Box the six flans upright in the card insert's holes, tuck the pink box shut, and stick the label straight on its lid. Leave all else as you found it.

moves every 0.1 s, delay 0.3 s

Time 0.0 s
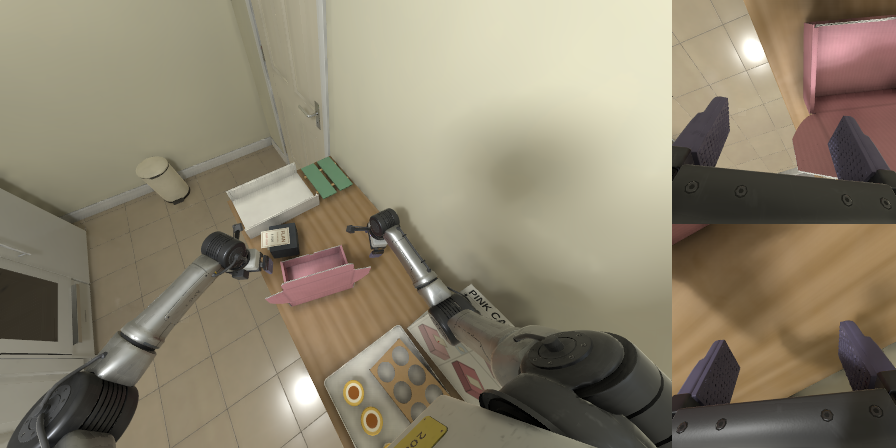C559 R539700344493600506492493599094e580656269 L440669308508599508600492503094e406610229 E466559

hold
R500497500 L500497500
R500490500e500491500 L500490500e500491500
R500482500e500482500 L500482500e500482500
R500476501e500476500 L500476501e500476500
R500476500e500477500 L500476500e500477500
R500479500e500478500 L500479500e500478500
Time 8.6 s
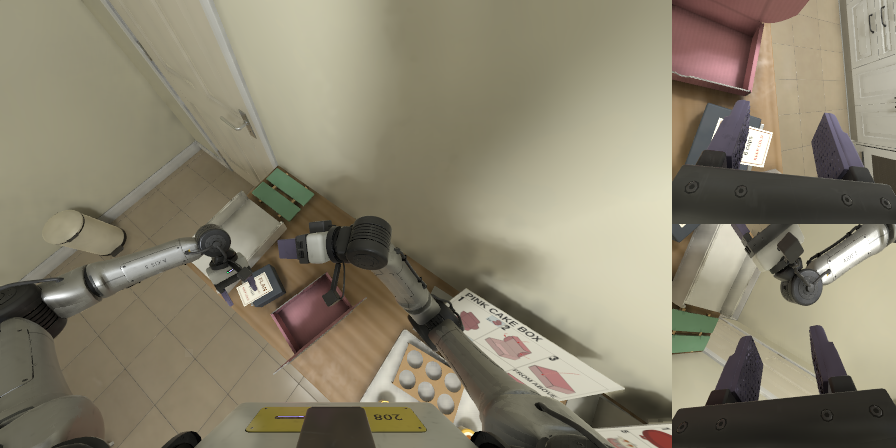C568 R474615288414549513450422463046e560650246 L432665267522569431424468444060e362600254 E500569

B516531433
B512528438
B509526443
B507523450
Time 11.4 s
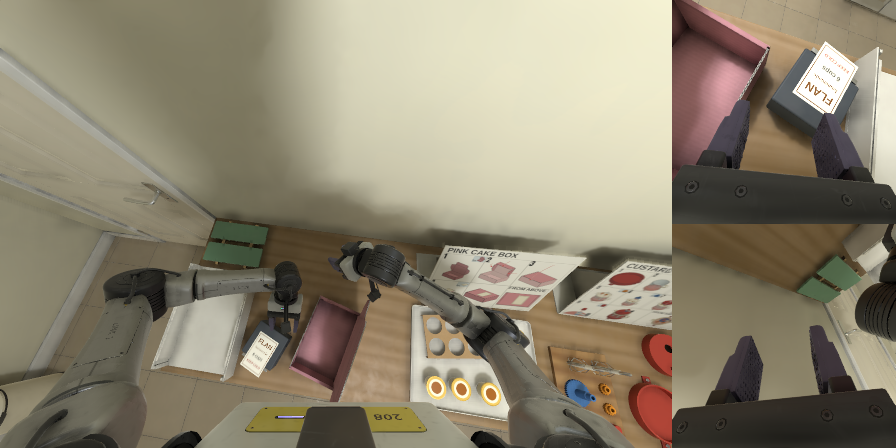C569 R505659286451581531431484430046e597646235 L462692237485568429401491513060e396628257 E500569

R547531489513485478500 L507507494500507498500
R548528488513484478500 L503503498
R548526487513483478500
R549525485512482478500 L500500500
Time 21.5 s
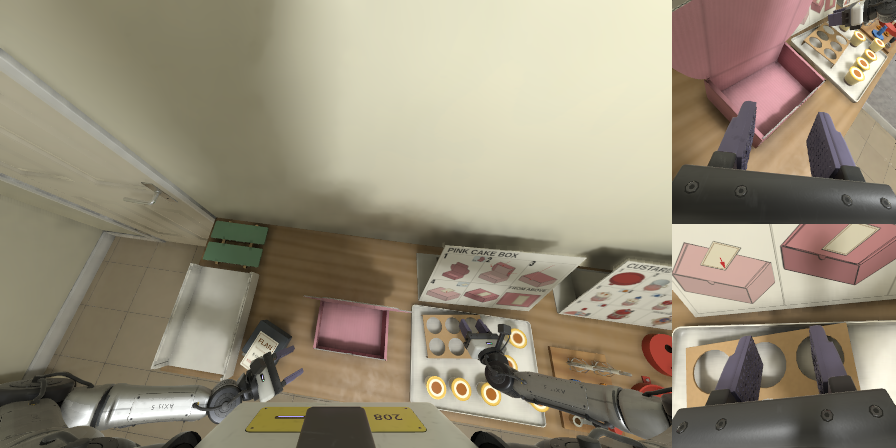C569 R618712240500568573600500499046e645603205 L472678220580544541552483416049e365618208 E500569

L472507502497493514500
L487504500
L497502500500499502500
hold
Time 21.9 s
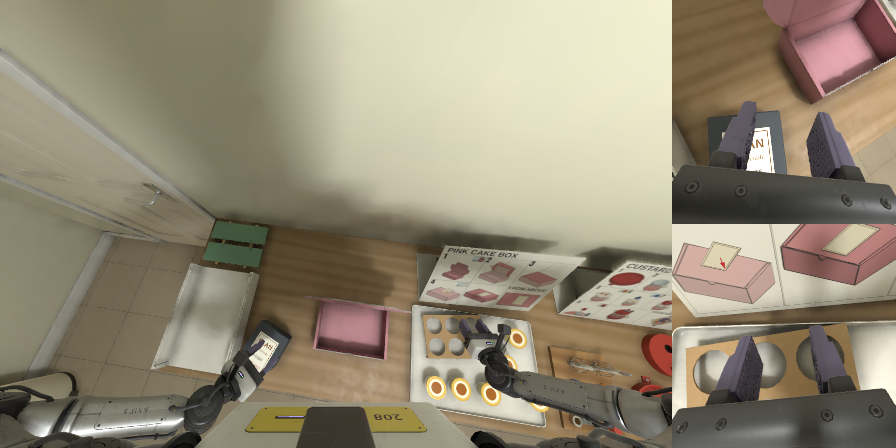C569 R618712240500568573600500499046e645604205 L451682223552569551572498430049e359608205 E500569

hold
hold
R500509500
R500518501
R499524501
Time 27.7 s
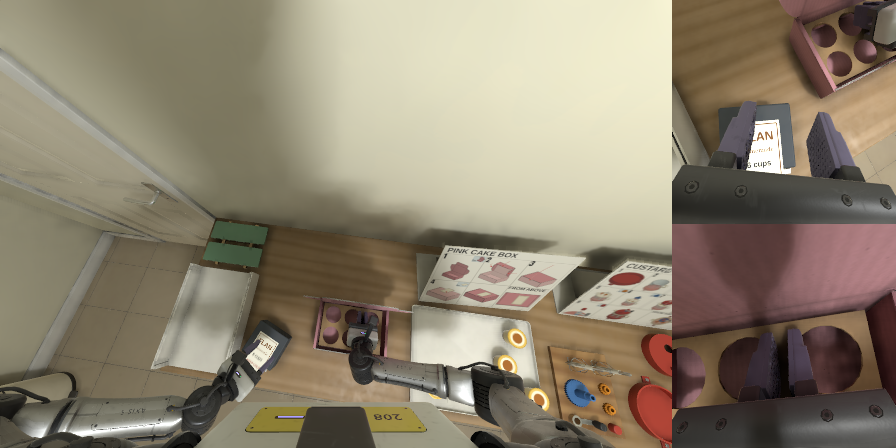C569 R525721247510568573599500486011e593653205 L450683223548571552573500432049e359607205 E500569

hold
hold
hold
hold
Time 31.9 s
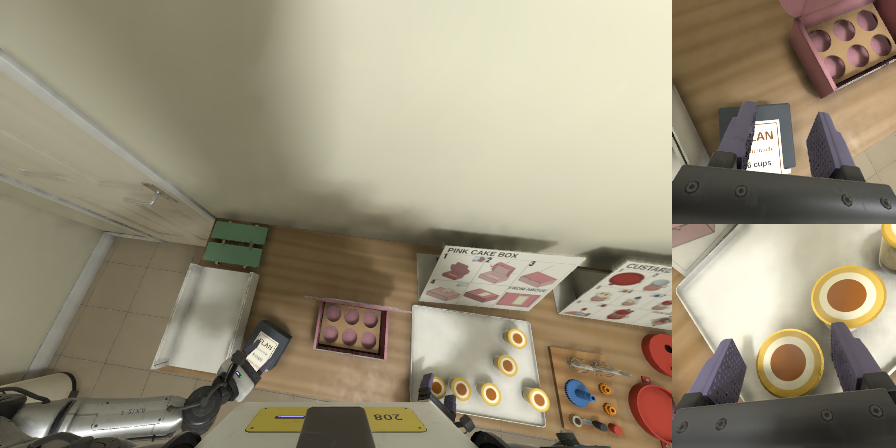C569 R586718193550557565572514432080e618633176 L450683223548571552573500432049e359607205 E500569

hold
hold
hold
hold
R500500500500500500492
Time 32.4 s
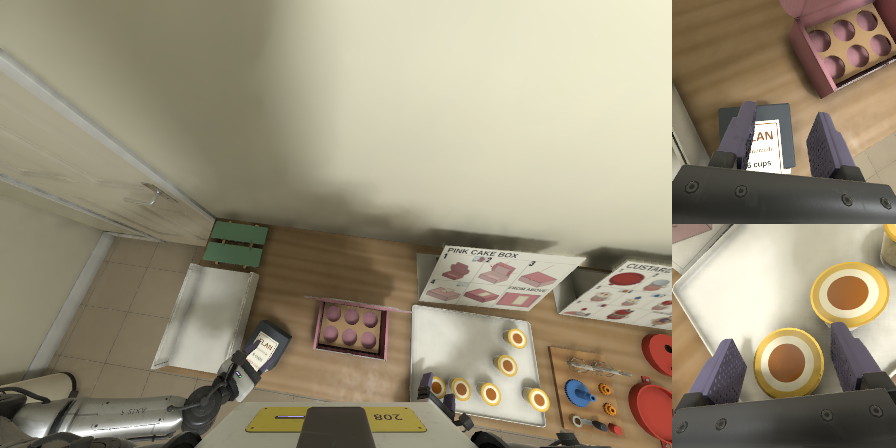C569 R586719193550557565572514432076e617633176 L450683223549570552573500432049e359607205 E500569

R500498500
R500486500
R500472500500500500504
R497459503500498500500
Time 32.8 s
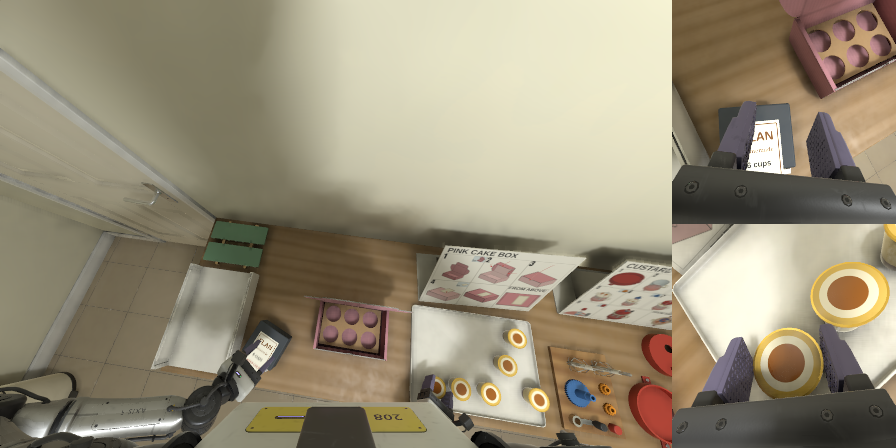C569 R586719193550557565572514432062e617633176 L450683223549570552573500432049e359607205 E500569

R490454508500495500500
R476461519500490500500
R463474528501485499500
R454485535501481499500e494513516
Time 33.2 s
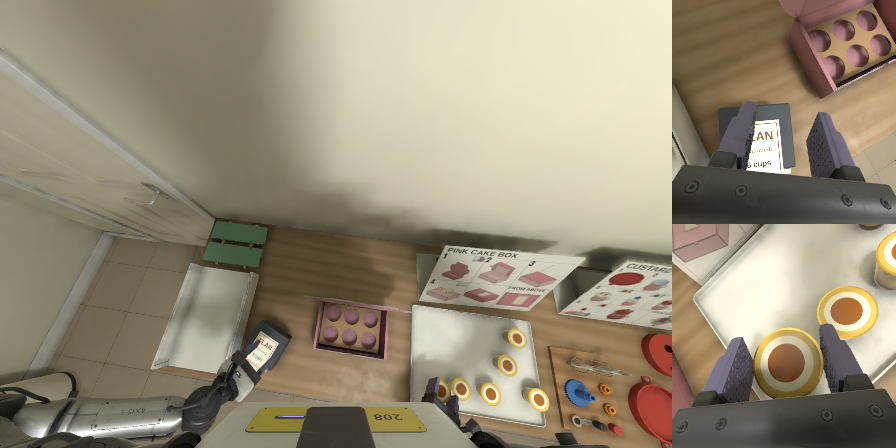C569 R585706194549557566573514433062e623628176 L450683223549570552573500431049e358606205 E500569

R452490536501480500500e492516519
R452493536501481501500
R451496535500483501500
R450497533500484500500
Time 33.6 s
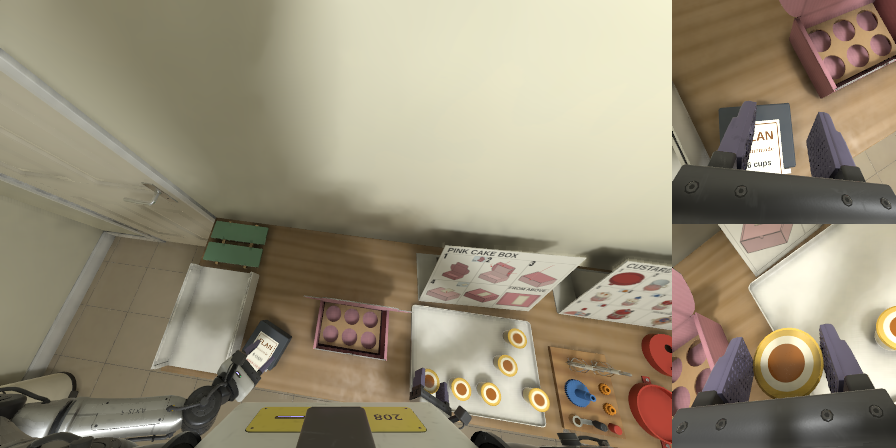C569 R570696206534557575586513451062e624628180 L450683223548570552573500432049e359607205 E500569

R450499533500486500500
R450501531500487500500
R449502530500489500500e472523520
R449503529500490500500e469523521
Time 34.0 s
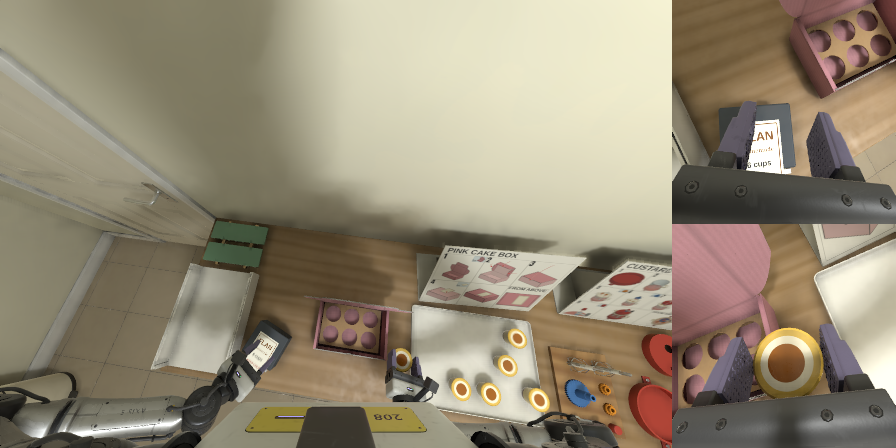C569 R550694220515557581595514472062e619635187 L450683223548570552573500432049e358607205 E500569

R450505529500492501500e467522520
R450505528500492501500e465521519
R450505528500492500500
R451505527500492500500
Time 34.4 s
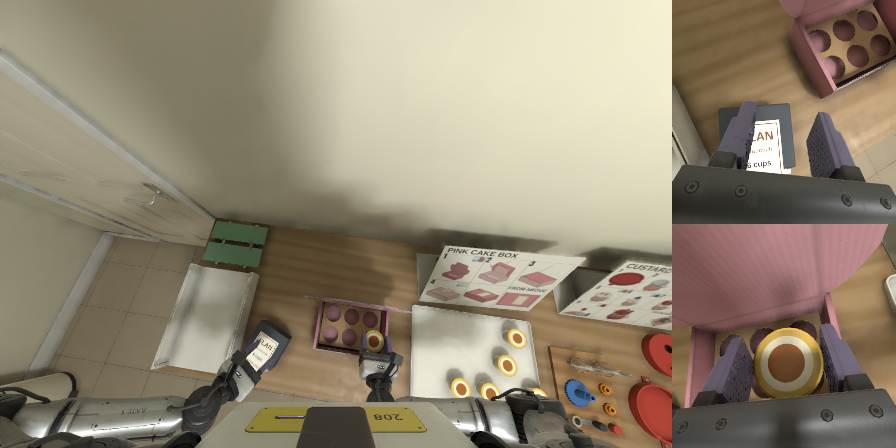C569 R529695232503557582598514487062e607645194 L450683223548570552573500432049e359607205 E500569

R454504525499493500500
R463503520499495500500
R474502515500496501500
R487501507
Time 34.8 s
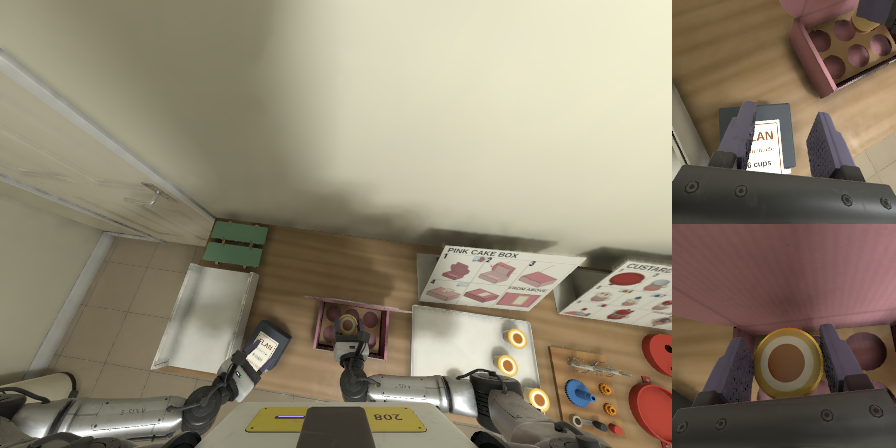C569 R508698244494556582599514498062e593653202 L450683223548571552573500432049e358606205 E500569

R496500502500499500500
hold
hold
R500510503
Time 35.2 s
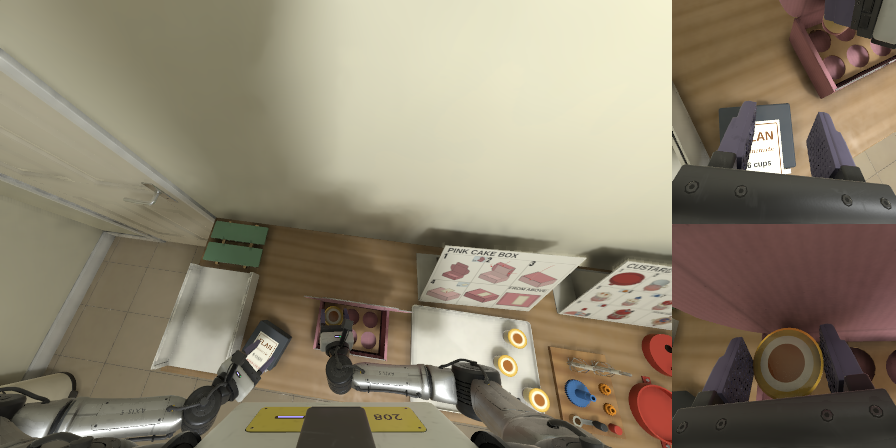C569 R499698249490557582599514502062e584656207 L450683223548570552573500432049e359607205 E500569

R500520505
R500527506
R501530504e492501506
R501530502e491502505
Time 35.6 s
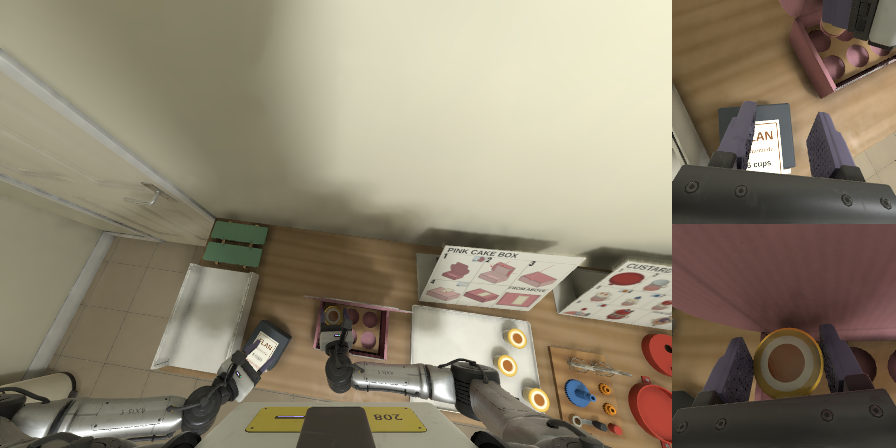C569 R499701250490557582599514502062e583656207 L450683223549570552573500432049e358606205 E500569

R500526501e491502503
R500521499
R500515499500500500510
R500508499500500500506
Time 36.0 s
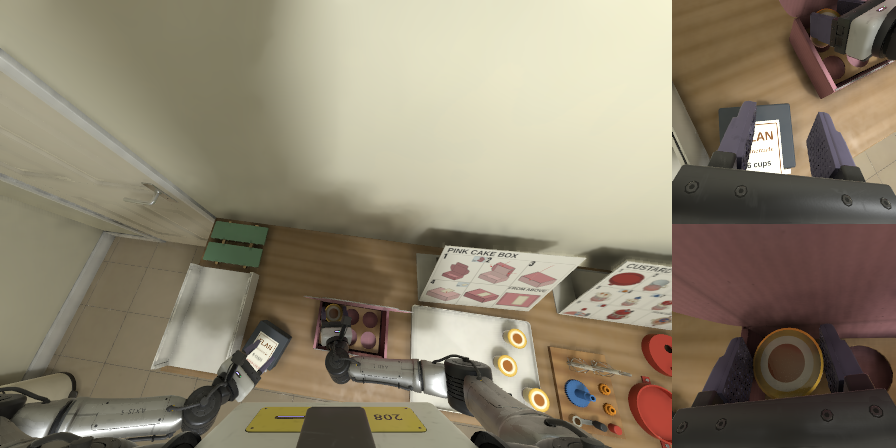C569 R499713251490556582599514502062e580656209 L450683223548570552573500432049e359607205 E500569

hold
R500501500
hold
hold
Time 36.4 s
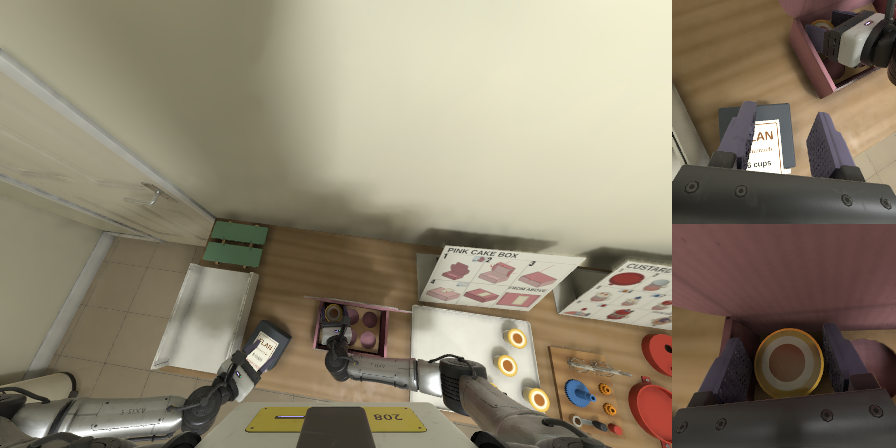C569 R499718251490556582599514502072e577657209 L450683223548570552573500432049e358607205 E500569

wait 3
R500486498
R502471496
R512463489499502499500
R525465483499504499512
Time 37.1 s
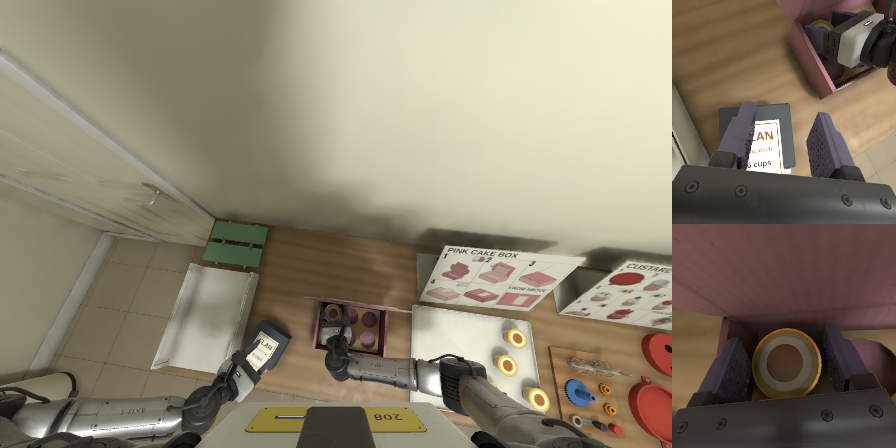C569 R499719251490557582599514502068e577657209 L450683223549570552573500432049e358607205 E500569

R539476476499506498500
R548489473500507497500e536487482
R552496471500508497500e536485482
R552498471500508497500
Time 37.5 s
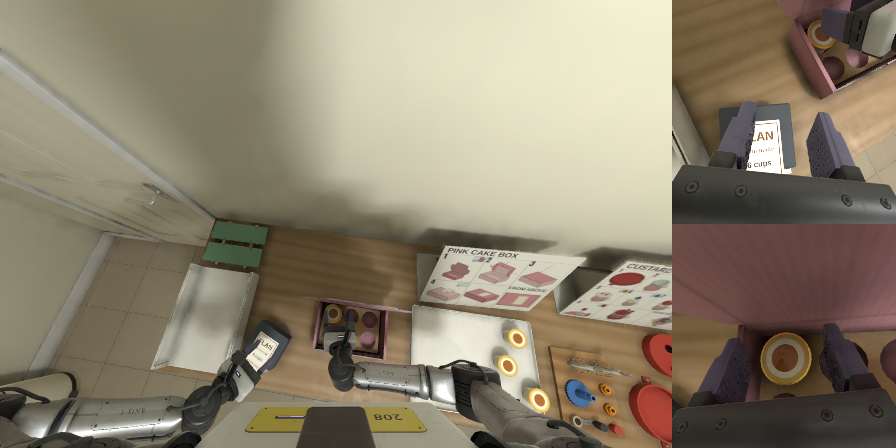C569 R504706247493558581599513500068e585655205 L450683223549570552573500431049e358606205 E500569

R552498471499508497500
R552498471499508497500
R552498471499509497500
R552499471499510497500
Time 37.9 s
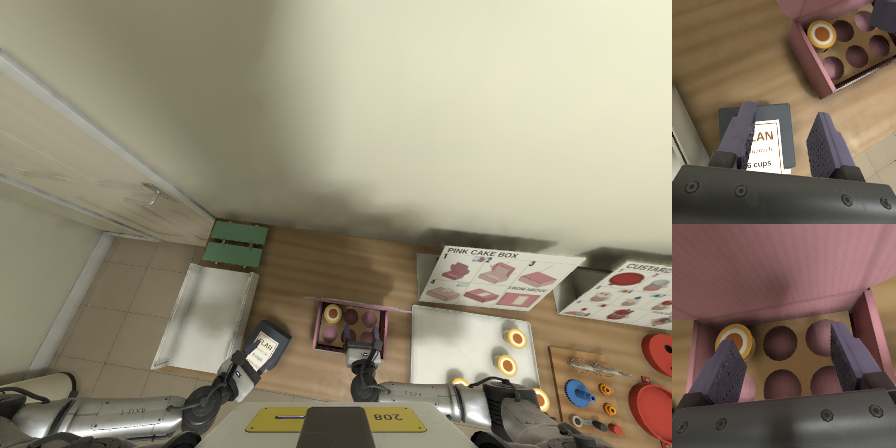C569 R524702235503558581599510489080e600649198 L450683223549570552573500431049e358607205 E500569

R553499471499510496500e526479487
R553499471499511496500e524479489
R553500471498512495500
R553501471498513495500
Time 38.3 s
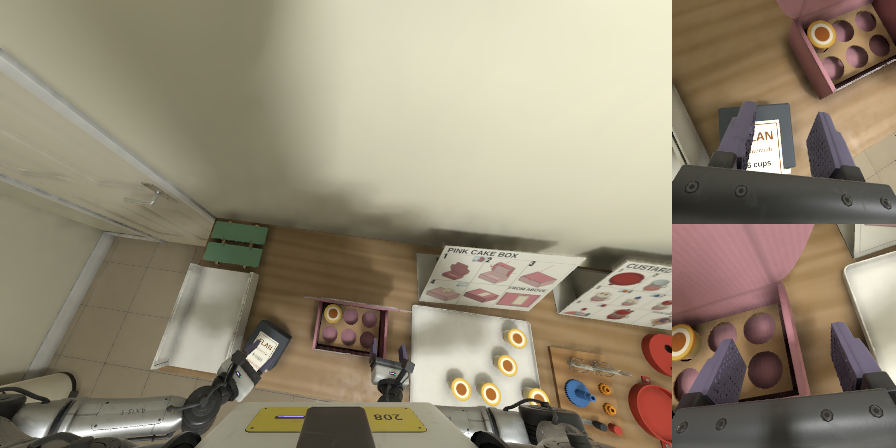C569 R545701223515559579597506477080e613641190 L450683223549570552573500431049e358606205 E500569

R553502471498514495500
R554502471498515495500
R553502471498515495500
R553501472498514495500
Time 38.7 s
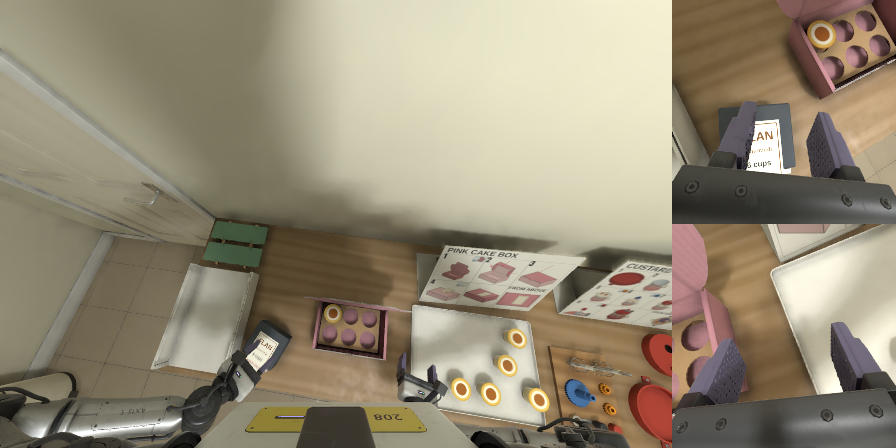C569 R567701211532560574592499461080e622632185 L450683223549570552573500431049e358606205 E500569

R552501472498514495500e513483496
R548502473498513495500
R534508481499510496500
R519513489499506498500
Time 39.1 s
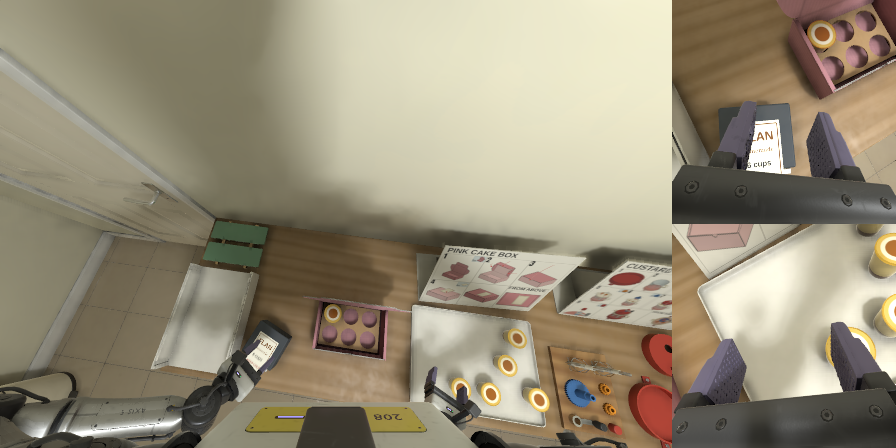C569 R589702200550559564582492443080e629623180 L450683223549570552573500431049e358606205 E500569

R507511495
hold
R500501500
hold
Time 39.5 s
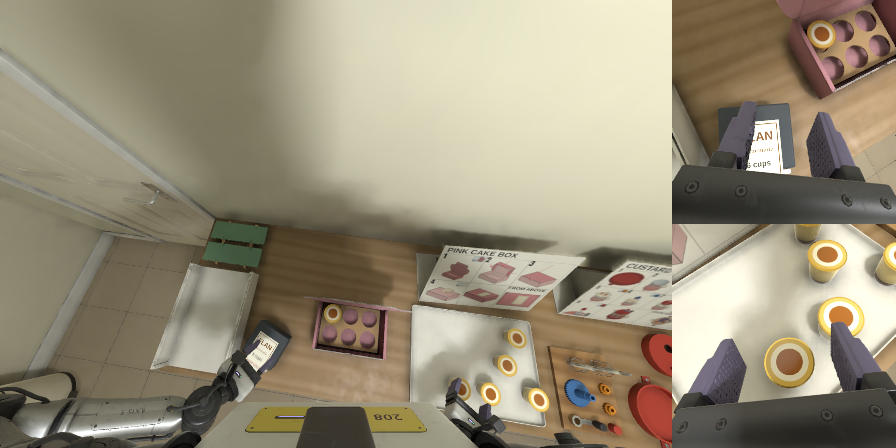C569 R604705191561557555573487433080e631620179 L450683223549571552573500432049e358606205 E500569

hold
hold
R501508501
R502517502
R502523503
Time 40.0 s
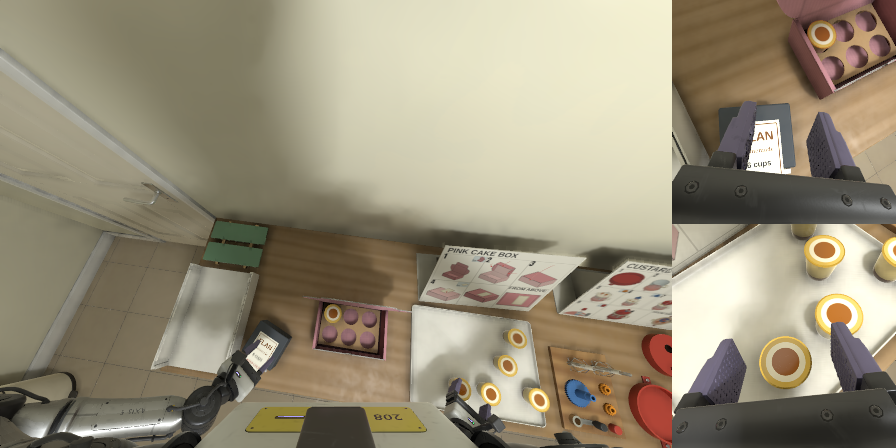C569 R605706191562557554572486432080e631620179 L450683223549570552573500432049e358606205 E500569

R502523503
R502520502
R502516502
R501509501
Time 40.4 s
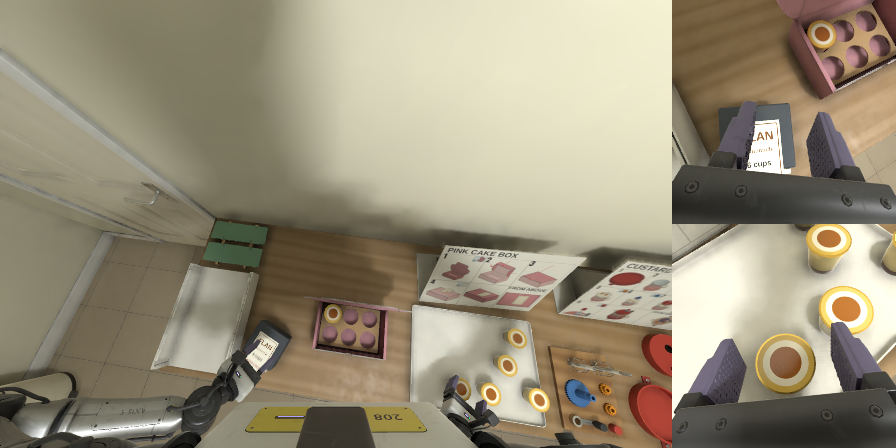C569 R606713192562557554572486432080e628623179 L450683223548570552573500432049e358606205 E500569

hold
hold
R500500499500500500478
hold
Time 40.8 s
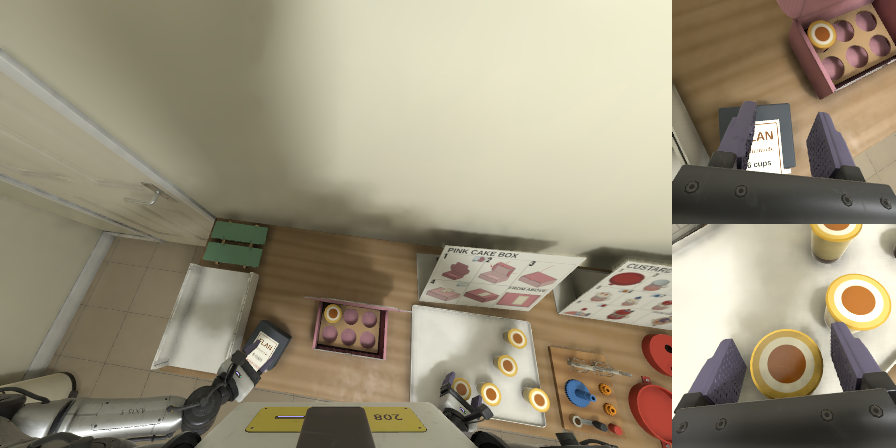C569 R606719193562557554572486432080e625627179 L450683223549570552573500432049e358606205 E500569

hold
hold
hold
hold
R499498500500500500494
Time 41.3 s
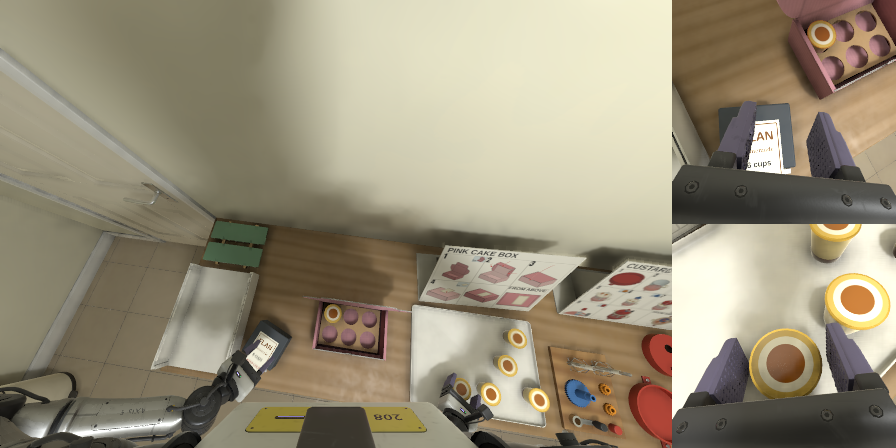C569 R606719192562557554572486432068e625627179 L450683223549570552573500432049e358606205 E500569

R499486500
R499472501
R497459503
R490454507500498500500
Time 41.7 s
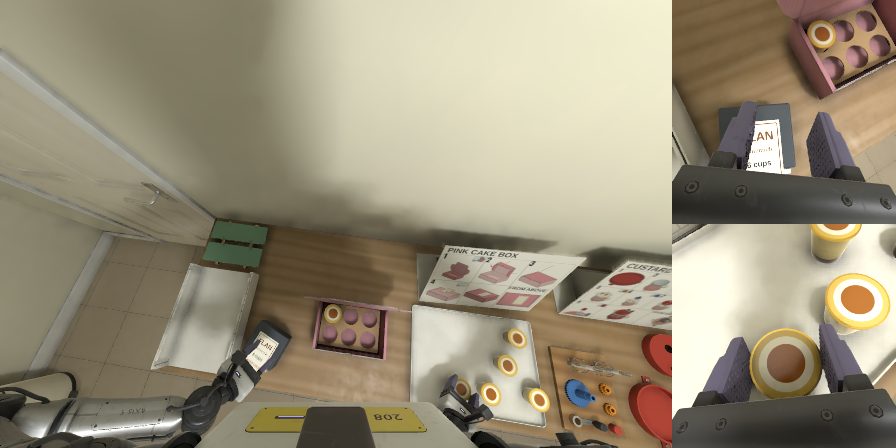C569 R606718192562557554572486432062e625627179 L450683223548570552573500432049e358606205 E500569

R475462515500495500500e509491507
R461475523501493499500e497507507
R451487529501492499500
R449492529501491500500
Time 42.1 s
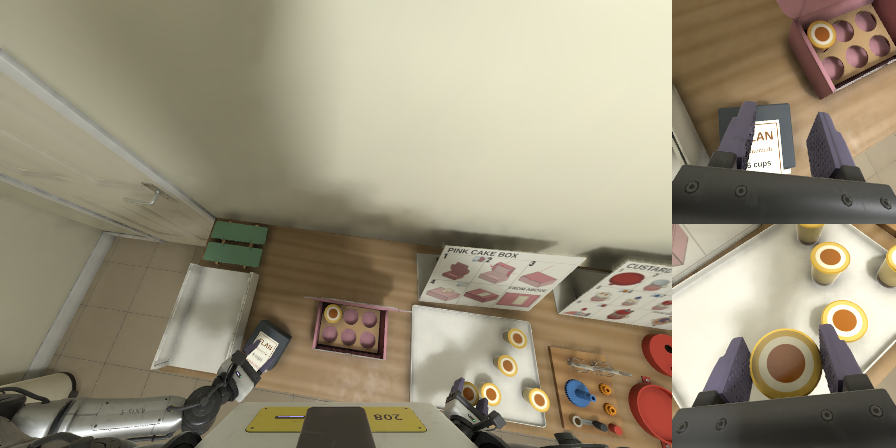C569 R603701194560558555574486434062e632619180 L450683223549570552573500431049e358606205 E500569

R450494529501490500500e480522496
R450495530500491500500e477523496
R450496530500491500500e475524499
R451498533500491501500e473523498
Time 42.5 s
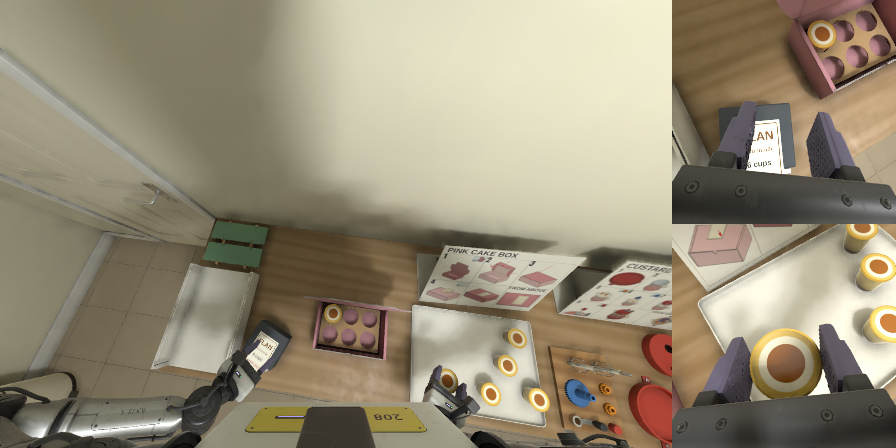C569 R584696205554557562581486443062e628624182 L450683223548570552573500432049e359607205 E500569

R453500534500492501500e471524500
R453501533500492500500e470525508
R454503536501492500500
R455505537500492500500
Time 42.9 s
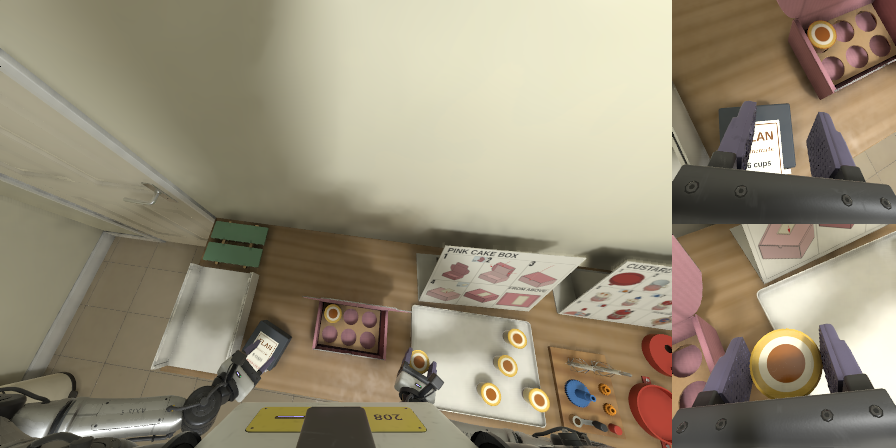C569 R563695218546557568587486453062e618634181 L450683223548570552573500432049e358607205 E500569

R458507536500493500500
R461507534500494501500
R469506527500495501500
R478504519500496500500
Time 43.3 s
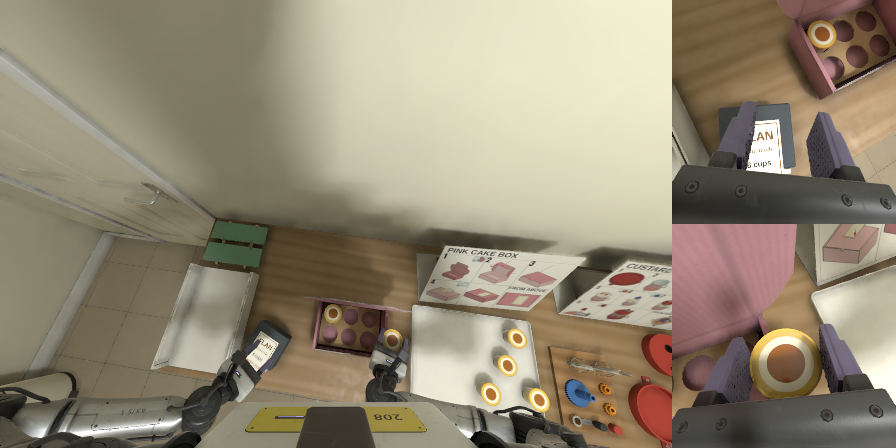C569 R545696233538557573592486463062e605644186 L450683223548570552573500432049e359607205 E500569

R489502510
hold
hold
hold
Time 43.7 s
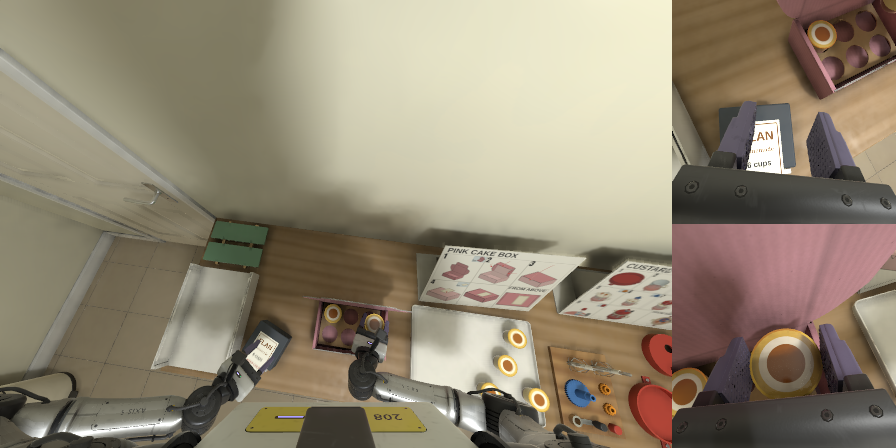C569 R533699243534556575594486469062e595651192 L450683223548570552573500432049e359607205 E500569

R500509502
R500520505
R500528506
R500530505
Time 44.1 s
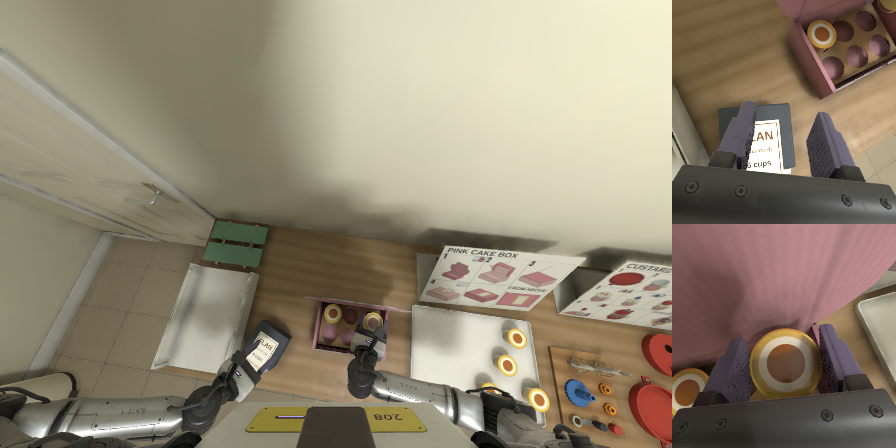C569 R533699244533557575594486469062e594651193 L450683223549570552573500432049e359607205 E500569

R500529502
R500526500
R500520499
R500515500499500500510
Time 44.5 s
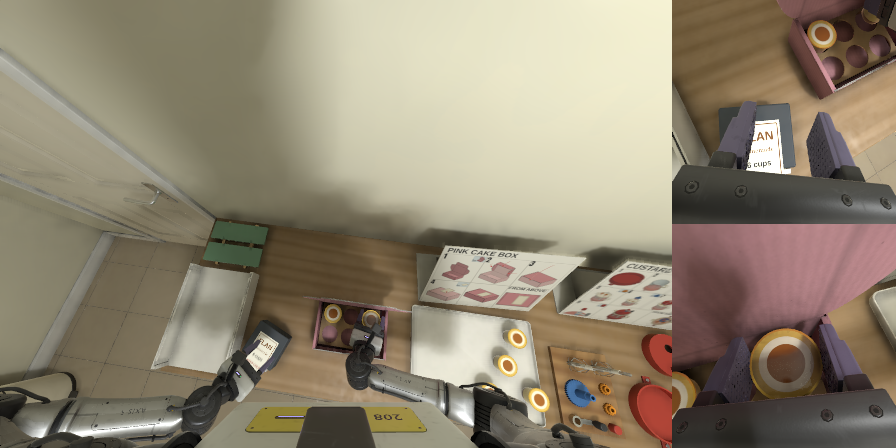C569 R533710246534556576594486469062e591653194 L450683223548571552573500432049e358607205 E500569

R500508501500500500507
R500503500
hold
hold
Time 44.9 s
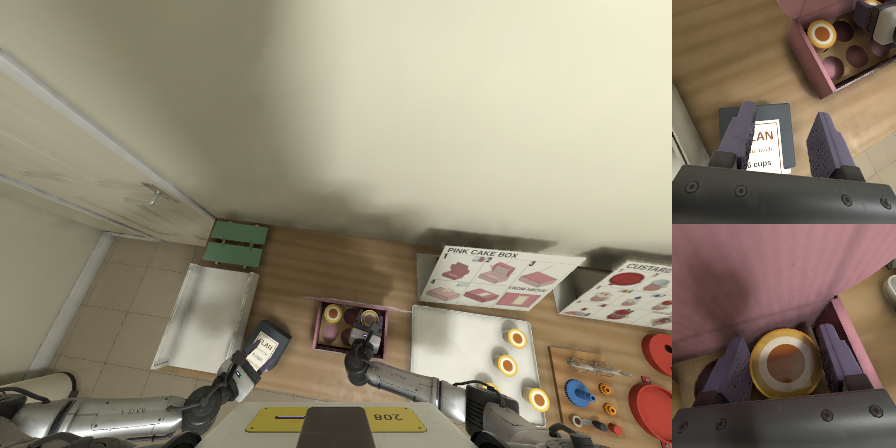C569 R533718246534557575594486469062e588654195 L450683223548571552573500432049e358607205 E500569

hold
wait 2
R500487499e507498502
R501474496
R509464489500502500500
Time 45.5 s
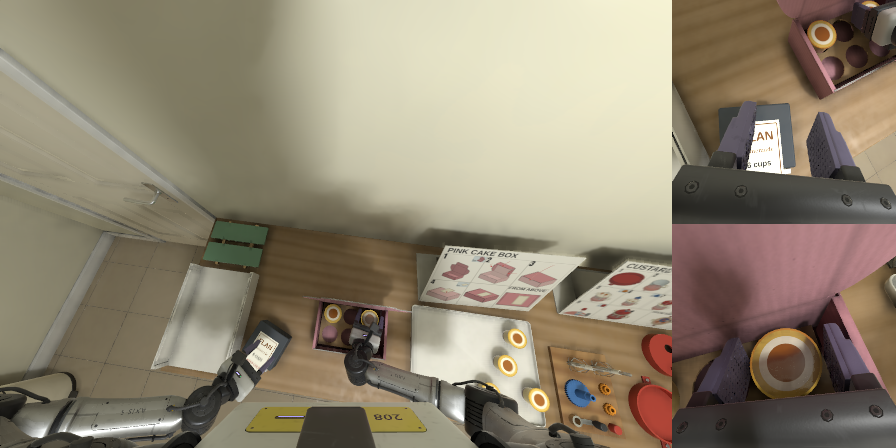C569 R533719246534556576594486469069e587654195 L450683223549570552573500432049e358607205 E500569

R518464480500504500511
R530474471501507500500
R538486466502509500500
R543494463502510500500
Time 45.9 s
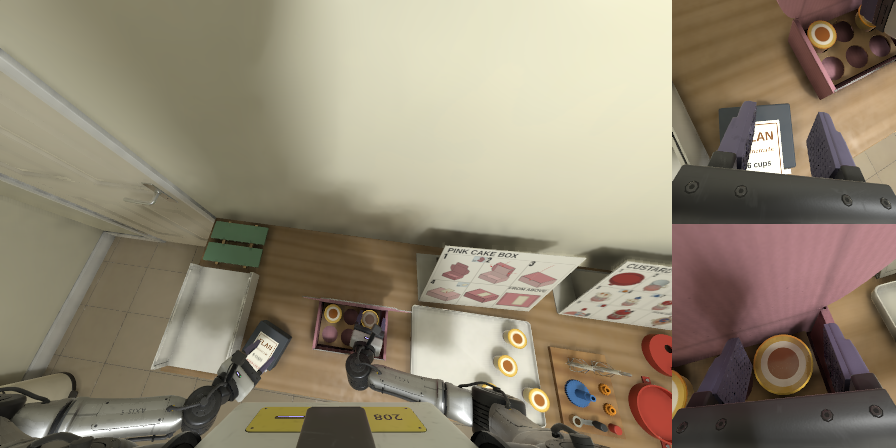C569 R534710244534557575594486468069e592652194 L450683223549570552573500431049e358607205 E500569

R544496464501510500500
R545497465501510499500
R546497467501510499500
R547498469502510500500e526478489
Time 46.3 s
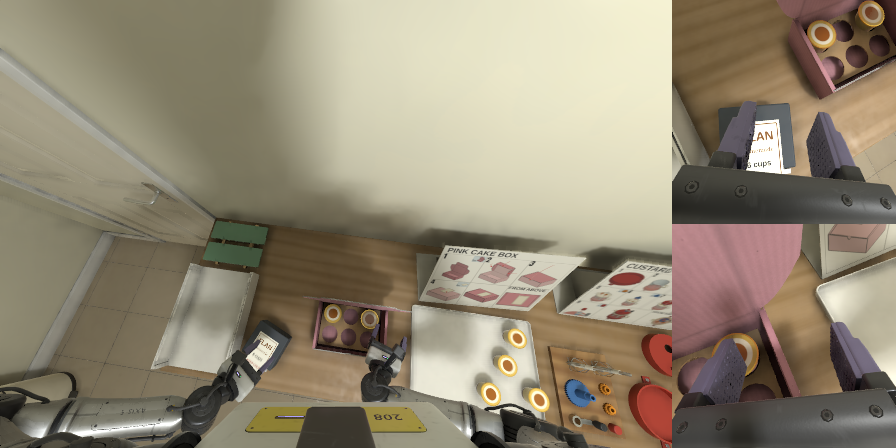C569 R548702231542556572590487457080e603645185 L450683223549570552573500431049e358606205 E500569

R549499471502510500500
R550500473501510500500
R551501475501510499500
R551501476501510499500
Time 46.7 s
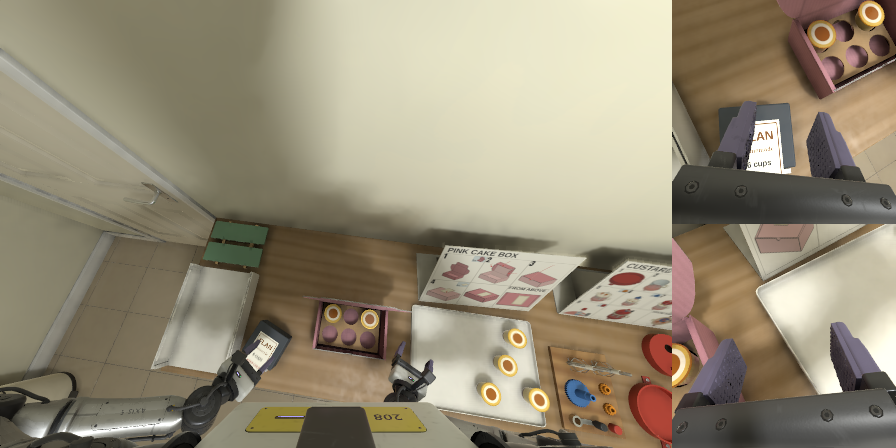C569 R567701217552555566583488445080e614636178 L450683223549570552573500431049e358606205 E500569

R551501476501510500500
R551500476501510500500
R551501476501510500500
R550501476501510500500
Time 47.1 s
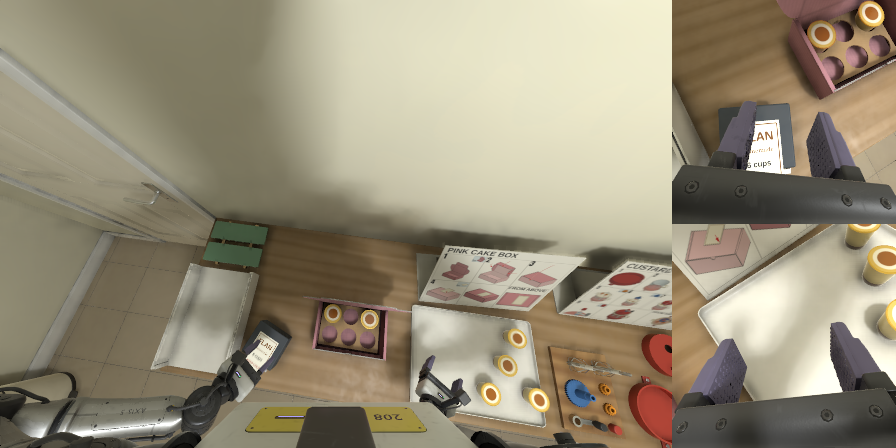C569 R588701207561553559574489434080e624626175 L450683223549570552573500431049e358606205 E500569

R550501476501510500500
R549501477501510500500
R545502479501509500500
R532508485500507500500
